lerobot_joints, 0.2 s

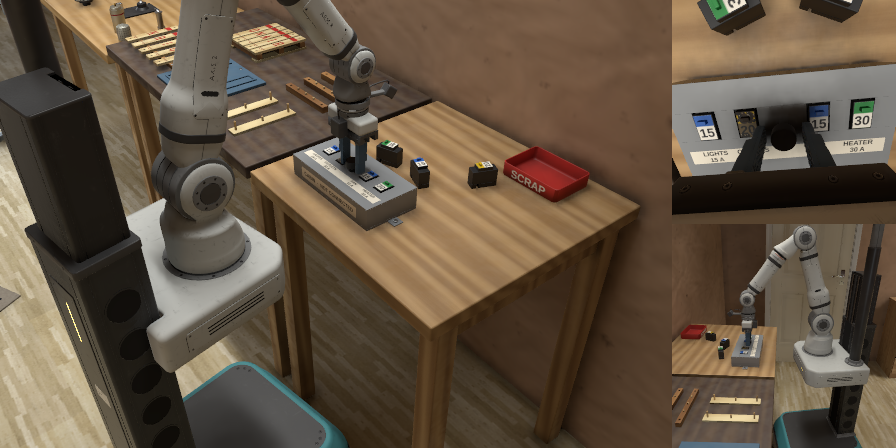R joints 6 11 133 0 37 4, 419 -40 72, -1 0 -100, -18 -98 0, 41. Torso joints 416. Base. Camera -425 -845 790, 56 57 -60, 70 -71 -3
{"j1.pos": 6.5, "j2.pos": 11.3, "j3.pos": 132.6, "j4.pos": 0.4, "j5.pos": 36.8, "j6.pos": 3.8, "grip.pos": 38, "t1.pos": 416.4, "forward.pos": 0.0, "left.pos": 0.0, "turn_left.pos": 0.0}

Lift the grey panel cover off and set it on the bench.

{"j1.pos": 6.5, "j2.pos": 11.2, "j3.pos": 132.6, "j4.pos": 0.4, "j5.pos": 36.7, "j6.pos": 3.8, "grip.pos": 1, "t1.pos": 416.4, "forward.pos": 0.0, "left.pos": 0.0, "turn_left.pos": 0.0}
